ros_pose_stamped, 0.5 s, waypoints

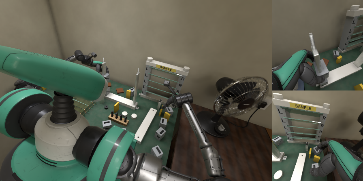R 521 -301 201, 15 40 -90, 94 -34 0, 65, tips 15 6 125, 24 87 126, 6 87 126, -10 40 66, -21 39 60. L 608 194 194, -1 -48 -88, -100 2 0, 46, tips 15 -13 124, 24 -74 125, 6 -74 125, -10 -43 56, -22 -42 51. Base. Camera -83 -297 721, 75 25 -62, 39 -92 10
right_pose: {position: {x: 0.5206, y: -0.3015, z: 0.2010}, orientation: {x: -0.799, y: -0.559, z: -0.182, w: 0.126}}
right_gripper: {position: 0.0654}
right_thumb: {thumb_x: 0.0151, thumb_y: 0.0064, thumb_z: 0.1247}
right_index: {index_x: 0.0241, index_y: 0.0868, index_z: 0.1256}
right_middle: {middle_x: 0.0065, middle_y: 0.0867, middle_z: 0.1256}
right_ring: {ring_x: -0.0098, ring_y: 0.0402, ring_z: 0.0658}
right_little: {little_x: -0.0214, little_y: 0.0390, little_z: 0.0596}
left_pose: {position: {x: 0.6075, y: 0.1940, z: 0.1938}, orientation: {x: 0.679, y: -0.691, z: 0.174, w: 0.176}}
left_gripper: {position: 0.0455}
left_thumb: {thumb_x: 0.0151, thumb_y: -0.0132, thumb_z: 0.1244}
left_index: {index_x: 0.0242, index_y: -0.0738, index_z: 0.1254}
left_middle: {middle_x: 0.0064, middle_y: -0.0736, middle_z: 0.1251}
left_ring: {ring_x: -0.0100, ring_y: -0.0433, ring_z: 0.0557}
left_little: {little_x: -0.0219, little_y: -0.0417, little_z: 0.0509}
base: {forward: 0.0000, left: 0.0000, turn_left: 0.000}

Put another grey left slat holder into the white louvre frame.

right_pose: {position: {x: 0.5211, y: -0.3018, z: 0.2003}, orientation: {x: -0.800, y: -0.558, z: -0.182, w: 0.126}}
right_gripper: {position: 0.0651}
right_thumb: {thumb_x: 0.0149, thumb_y: 0.0059, thumb_z: 0.1248}
right_index: {index_x: 0.0242, index_y: 0.0866, index_z: 0.1256}
right_middle: {middle_x: 0.0064, middle_y: 0.0865, middle_z: 0.1256}
right_little: {little_x: -0.0207, little_y: 0.0391, little_z: 0.0591}
left_pose: {position: {x: 0.6091, y: 0.1939, z: 0.1208}, orientation: {x: 0.680, y: -0.690, z: 0.174, w: 0.176}}
left_gripper: {position: 0.0307}
left_thumb: {thumb_x: 0.0199, thumb_y: -0.0552, thumb_z: 0.1114}
left_index: {index_x: 0.0219, index_y: -0.0528, index_z: 0.1196}
left_middle: {middle_x: 0.0055, middle_y: -0.0538, middle_z: 0.1181}
left_ring: {ring_x: -0.0103, ring_y: -0.0427, ring_z: 0.0558}
left_little: {little_x: -0.0216, little_y: -0.0417, little_z: 0.0508}
